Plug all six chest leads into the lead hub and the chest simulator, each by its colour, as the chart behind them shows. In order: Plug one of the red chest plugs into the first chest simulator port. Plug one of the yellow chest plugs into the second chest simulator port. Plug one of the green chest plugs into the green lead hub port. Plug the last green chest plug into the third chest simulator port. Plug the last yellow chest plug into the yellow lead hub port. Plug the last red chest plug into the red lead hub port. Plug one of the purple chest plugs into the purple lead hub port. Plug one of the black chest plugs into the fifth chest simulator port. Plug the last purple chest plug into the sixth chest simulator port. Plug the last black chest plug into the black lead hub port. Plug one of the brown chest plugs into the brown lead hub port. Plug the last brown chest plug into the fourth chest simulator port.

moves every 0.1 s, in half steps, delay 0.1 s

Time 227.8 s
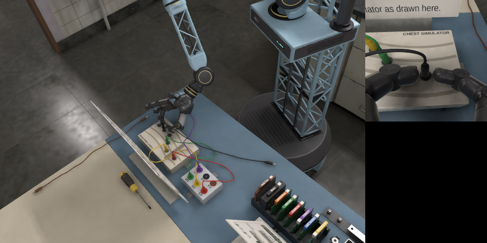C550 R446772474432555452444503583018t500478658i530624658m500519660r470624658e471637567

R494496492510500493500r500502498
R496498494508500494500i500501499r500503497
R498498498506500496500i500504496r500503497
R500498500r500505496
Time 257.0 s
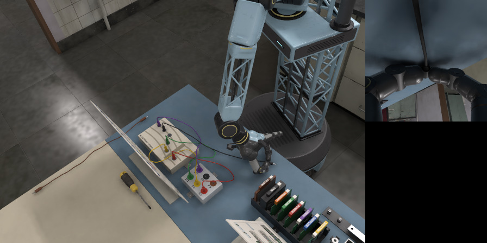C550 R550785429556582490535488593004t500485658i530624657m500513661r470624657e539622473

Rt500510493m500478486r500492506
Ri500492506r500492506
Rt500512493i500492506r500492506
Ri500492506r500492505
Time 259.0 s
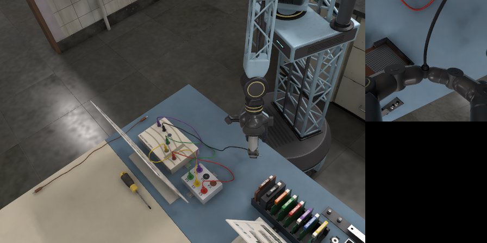C550 R533758425496594466520534592004t500484658i530594677m500512661r470595677e552589496

R457482491494502538500e479500513
R453484487496504538500e511504489
R455488485501504540500e528508474
R449492487503504540500e534514464
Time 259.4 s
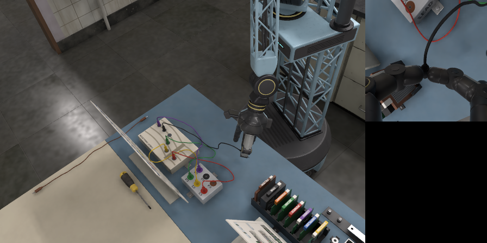C550 R523754422470588464511541591004t500484658i530594676m500511661r470595677e549588499

R445496487507502540500e537522458
R445496485510502537500e537526454
R443498488512504537500
R441500486514502537500
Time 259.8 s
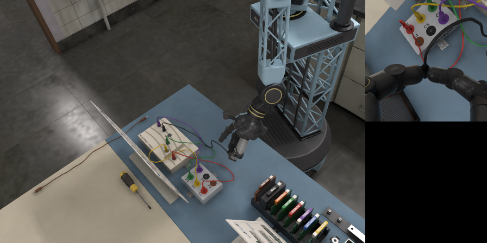C550 R509753420444577470500536593004t500484658i530594676m500511661r470595677e557594488

R439504486518500535500
R443510484522498533500
R445518481524496533500
R449530481524496531500t500513492m500478486
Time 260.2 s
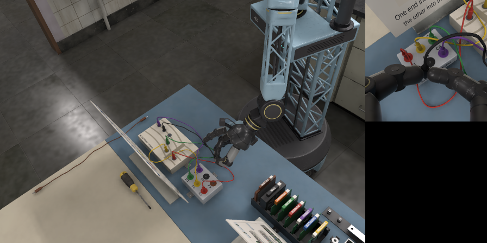C550 R496754416427565480491520598004t500484658i530594676m500511661r470595677e561604478

R455542481522494527500
R463550486517494519500
R475552488513494515500
R490534493
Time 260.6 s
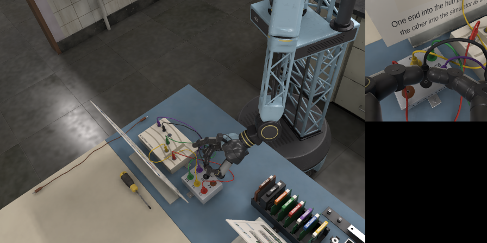C550 R488763413419556485485504599004t500484658i530594676m500511661r470595677e562618467

R498514496502498504500
Rm500479487
Rt500510494i500499501m500485491r500499500
Rt500507496m500488494
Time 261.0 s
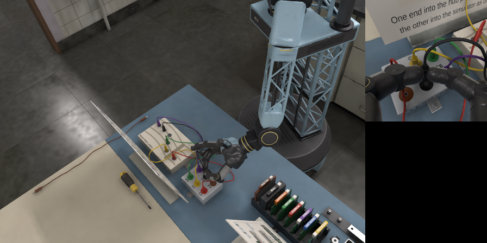C550 R487765413418555485484503599004t500484658i530594677m500511661r470595677e562620466

Ri500499500r500499500
R500500502
Ri500501499
hold
hold
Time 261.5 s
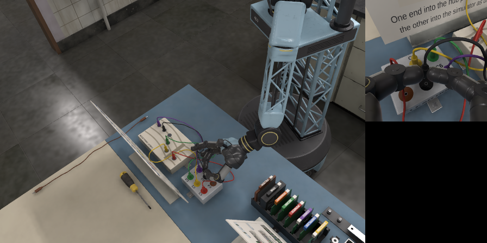C550 R487765413418555485484503599003t500484659i530594677m500511661r470593677e562620466

hold
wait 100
R504504502502500504500
R508510503503500508500
R508514501503500508500
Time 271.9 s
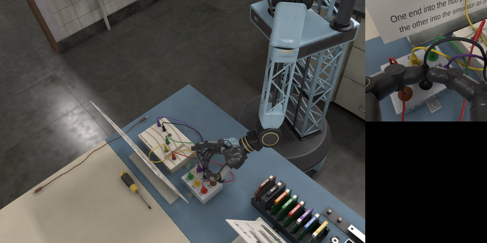C550 R488766413417553485484502599003t500484659i530594676m500511661r470593677e562621465

R506514502502500506500
Re511514491
hold
hold
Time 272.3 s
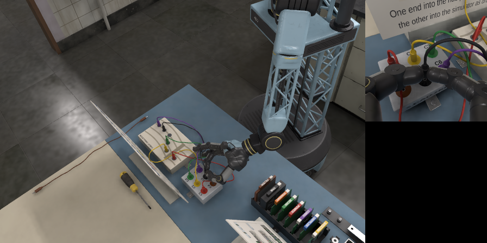C550 R489768413415551486484500599003t500484659i530594676m500511661r470593677e565625463

R500500500
hold
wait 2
R500500502498500500500
hold
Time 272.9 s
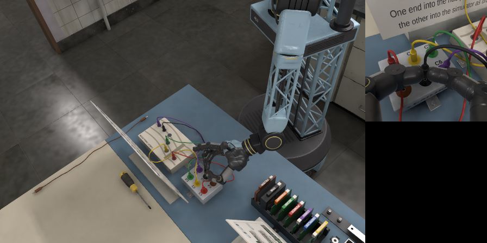C550 R489768413415551486484500599003t500484659i530594676m500511661r470593677e565625463

R500504502498500498500
R500508500
R500510500
R500510500
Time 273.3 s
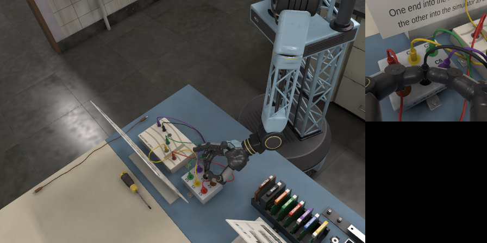C550 R489769414415551485484502599003t500484659i530594676m500511661r470593677e565625463

R500510500
R500512500t500509495m500486492r500501499
Rt500510494m500484490
Rt500511493m500482489
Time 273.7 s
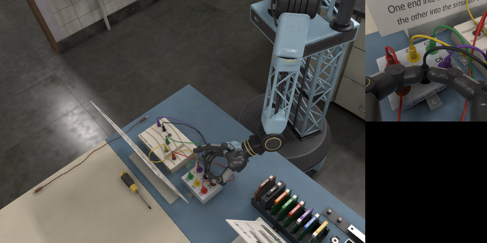C550 R489771414415551485484502599004t500484659i530594676m500511661r470593677e565627462

R502502498t500513492m500480487
Rt500514492m500479486
Rt500514491m500478485
R500502500
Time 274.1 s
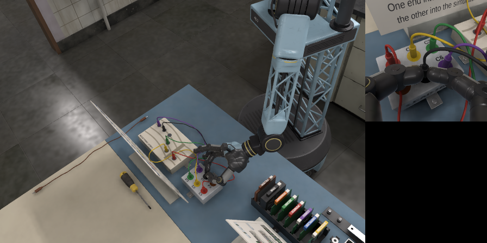C550 R489771413415551485484501599003t500484659i530594676m500511661r470594676e565627462

Rt500514491i500501500r500501500
Rt500510493i500509496m500484489r500508497
Rt500501498i500517491m500497496r500517491
Rt500495500i500521487m500507499r500519489
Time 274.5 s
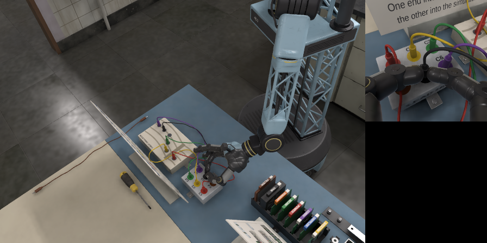C550 R489771413415551485484502599004t500484659i530603673m500511661r470603673e564627462

Rt500494500i500519487m500508499r500516489
Rt500494500i500515489m500508501r500515488
Rt500497499m500504500
Rm500501500
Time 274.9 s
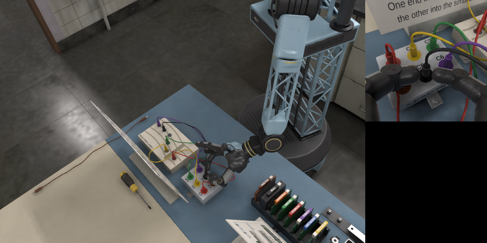C550 R489772413415551485484502599017t500479658i530623658m500519660r470622659e565627462

R498500500
R494498498502500494500
R490498499505500486500t500500501
R488498499505500484500
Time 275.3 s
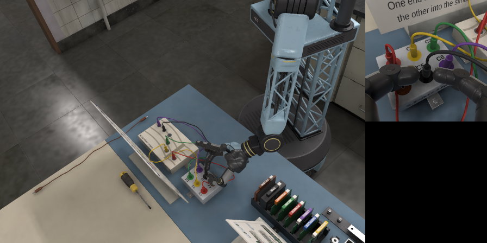C550 R488772413418555486484501599017t500479657i530624657m500519660r470624657e562626463

R490498499503500484500
R494498496
R498498500502500496500
hold
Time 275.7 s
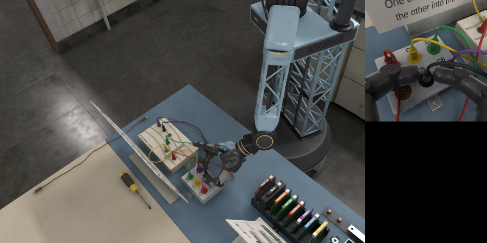C550 R487772413422561487484500599017t500479658i530624657m500519660r470624657e558623465

R500500500
hold
Rt500502500m500498500
Rt500505500m500495500
hold
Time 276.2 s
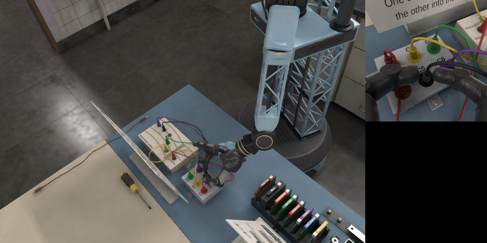C550 R487772413422562487484500599015t500480658i530624657m500518660r470624657e558623466

Rt500504500m500495500
Rt500501500m500499500
Rt500504497i500499501m500492496r500498502
Rt500509494i500495504m500485491r500496504
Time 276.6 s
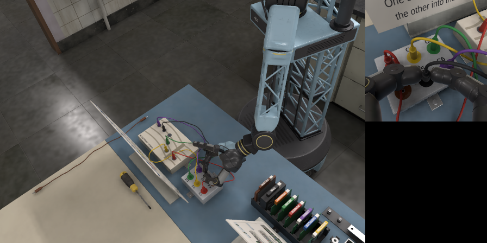C550 R487772413422562487484500599009t500483658i530624657m500515660r470624657e558623466

Rt500512492i500492507m500479487r500493506
Ri500493506m500480488r500492506
Ri500492506r500492506
R502498500t500511494i500491506r500492506
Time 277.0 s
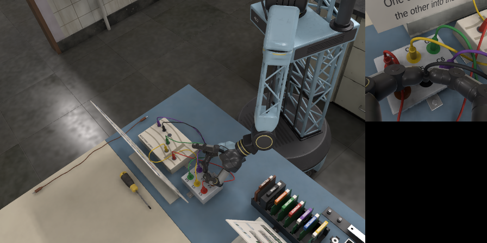C550 R487772413422562487484500599005t500484657i530617664m500513659r470616663e558623465

Ri500493505r500492505
Ri500492505r500492505
Rt500512494i500492505r500492505
Ri500495503r500492505
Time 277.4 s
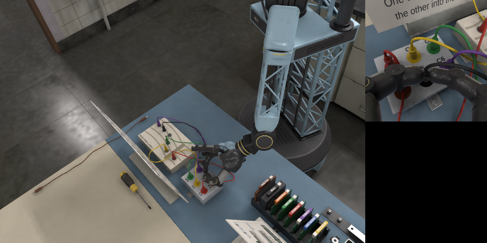C550 R487772413422562487484500599005t500484657i530607671m500513659r470607670e558623465

R502500500i500496502r500492504
R502504500r500492504
R500510500
R500516500i500497501r500496502
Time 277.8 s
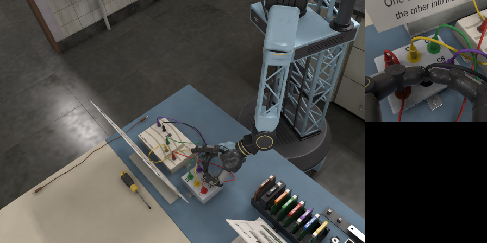C550 R487772413422561487484500599005t500485657i530601674m500513659r470597675e558623465

R502520500
R502522500i500496502m500480489
R502524500i500496502
R502524500
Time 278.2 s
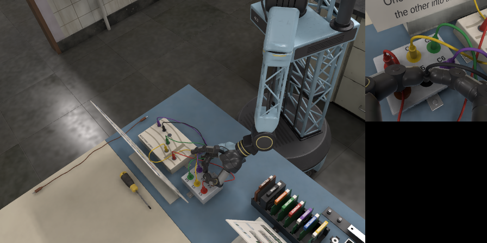C550 R487773413422561487484500599005t500485656i530598675m500514659r470595676e558624465

hold
hold
R502524500
R502526500
R504526500
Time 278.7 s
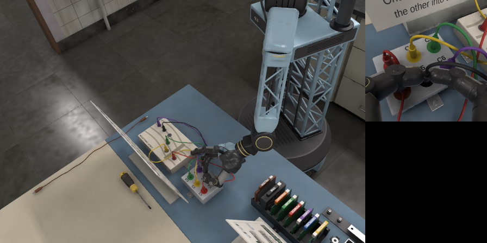C550 R486774413422562487484500599005t500485656i530596676m500514659r470595676e558625464

hold
hold
R504512500
R504506500
R504502500
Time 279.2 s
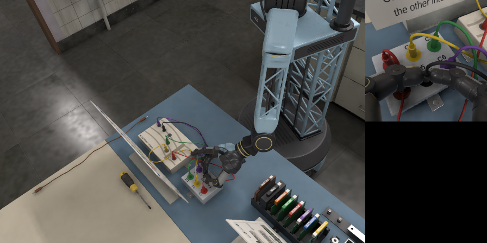C550 R487774413422562487484500599005t500485656i530596676m500514659r470595676e558625465

R504496500
hold
R500498500
hold
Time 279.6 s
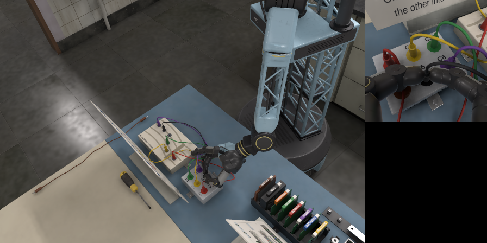C550 R487773413422562487484500599005t500485657i530596676m500514660r470595676e558624465

hold
Rt500510494i500502499m500481489r500503499
Rt500504497i500513493m500490494r500514492
Rt500496500i500523486m500501499r500521488
Rt500494501i500521486m500505500r500521487
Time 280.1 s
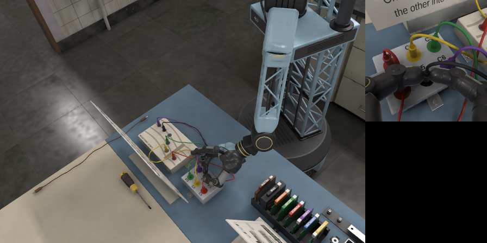C550 R487773413422562487484500599006t500484657i530603672m500514660r470603672e558624465

Rt500494501i500515489m500505500r500517487
Rt500495501i500509492m500504500
R500500502t500498500m500502500
Rm500500501r500503497
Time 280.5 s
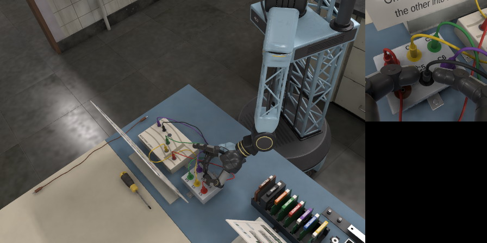C550 R487773413422562487484500599017t500479658i530622659m500519660r470620661e558624465

R506496502m500499500r500503497
R518488503r500503497
R528480506r500503497
R530478506r500503497e524478504
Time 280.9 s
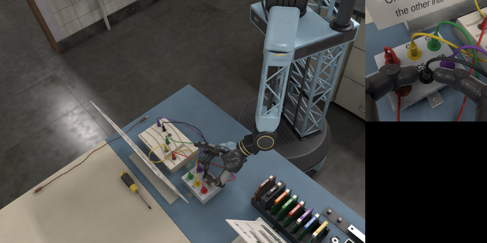C550 R489772413422562487484500599017t500478657i530624657m500519660r470618663e559623465

R522484503r500504496
R510492501
Rr500506495
hold
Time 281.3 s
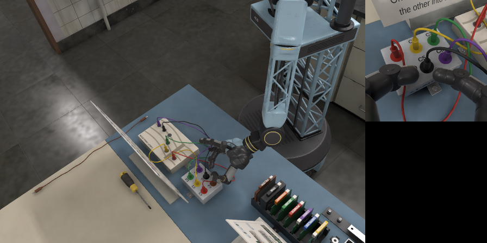C550 R493769414422562487484500599017t500478658i530624657m500519660r470615665e562619466

hold
R502500500r500505496
Rr500505496
Rr500505496
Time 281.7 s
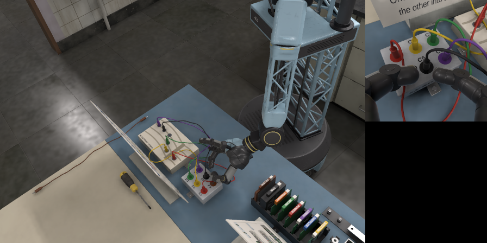C550 R493769414422562487484500599017t500478658i530624657m500519660r470619662e562619466

R498500502r500504496
Rr500503497
hold
hold
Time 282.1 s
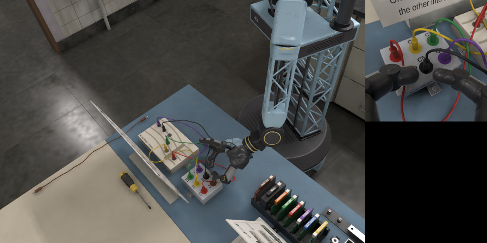C550 R493769414422562487484500599017t500478658i530624657m500519660r470623658e562619466

hold
R517482479
R536464460
R553444449500500498500
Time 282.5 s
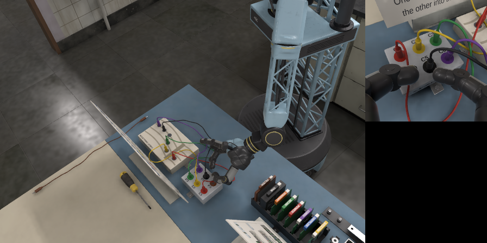C550 R495766411422562487484500599017t500478658i530624657m500519660r470625657e563619466

R557432452502498494500
R555424484505494484500
R549424521508492475500
R528432556510490469500
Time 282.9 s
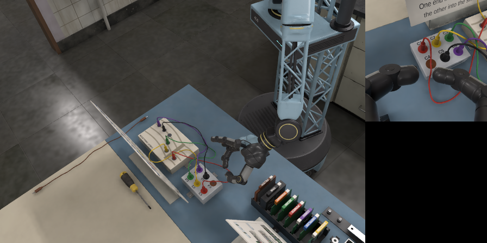C550 R507752405428568487481499598017t500478658i530624657m500519660r470625657e566609473

R507446578512488465500e458410601
R481462581512488467500e460428591
R465474574510490471500
R456484567510492475500
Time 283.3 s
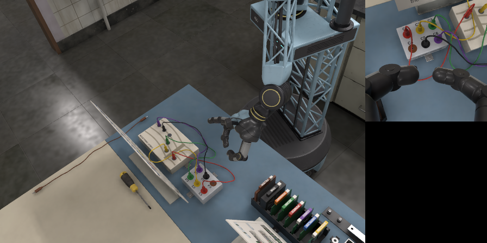C550 R508742420446583488472496596017t500478658i530624657m500519660r470625657e559590492

R450492561511494477500
R447494555509494479500
R445496552509494481500
R441498552509494481500
